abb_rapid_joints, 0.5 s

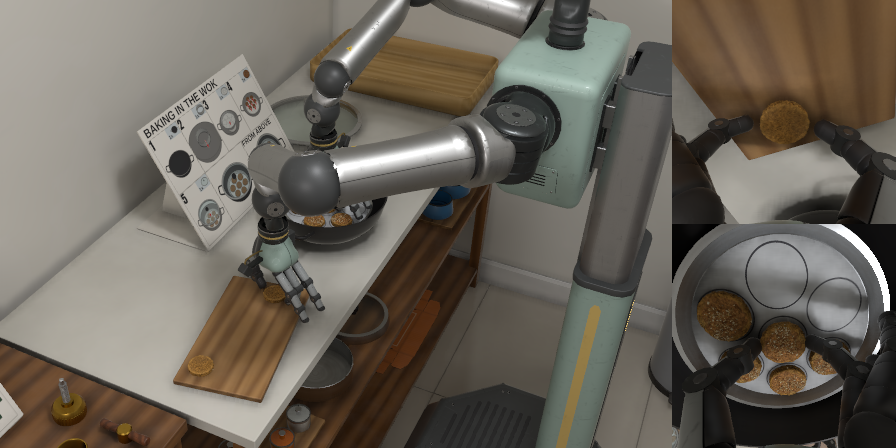R joints 105 -3 -124 85 -56 21 0, 504 41 63, -6 0 -100, -100 2 6, 42, tips 0 -31 145, 23 91 138, 0 28 147, -23 91 138. L joints 97 55 -120 107 -65 -3 -54, 478 323 19, 1 0 -100, 97 -25 1, 57, tips 0 38 135, 23 -102 129, 0 -36 136, -23 -102 129. Torso joints 743. Base. Camera -202 1440 1150, 35 -72 -59, -89 -45 1
T_ROB_R: MoveAbsJ [105.0,-3.1,-124.1,85.1,-56.4,20.8,0.2], vmax, fine, tool0;
T_ROB_R: g_MoveTo 42.0;
T_ROB_R: Set_thumb [0.0,-31.3,144.9];
T_ROB_R: Set_index [23.0,90.7,137.8];
T_ROB_R: Set_middle [0.0,28.4,146.6];
T_ROB_R: Set_ring [-23.0,90.7,137.7];
T_ROB_L: MoveAbsJ [97.1,54.9,-120.1,106.7,-65.2,-3.4,-54.5], vmax, fine, tool0;
T_ROB_L: g_MoveTo 56.6;
T_ROB_L: Set_thumb [0.0,38.0,134.6];
T_ROB_L: Set_index [23.0,-102.3,128.9];
T_ROB_L: Set_middle [0.0,-36.3,136.3];
T_ROB_L: Set_ring [-23.0,-102.0,129.4];
Set_torso [743.4];
Set_base [0.0,0.0,0.0];

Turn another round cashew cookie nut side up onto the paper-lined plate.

T_ROB_R: MoveAbsJ [105.0,-3.1,-124.1,85.1,-56.5,20.8,0.3], vmax, fine, tool0;
T_ROB_R: g_MoveTo 39.4;
T_ROB_R: Set_index [23.0,91.4,137.7];
T_ROB_R: Set_middle [0.0,27.9,146.6];
T_ROB_R: Set_ring [-23.0,91.4,137.6];
T_ROB_L: MoveAbsJ [96.8,54.3,-120.2,106.1,-65.6,-2.9,-54.5], vmax, fine, tool0;
T_ROB_L: g_MoveTo 46.8;
T_ROB_L: Set_thumb [0.0,31.9,128.9];
T_ROB_L: Set_middle [0.0,-29.6,130.6];
T_ROB_L: Set_ring [-23.0,-101.6,129.6];
Set_base [0.1,-0.1,0.0];
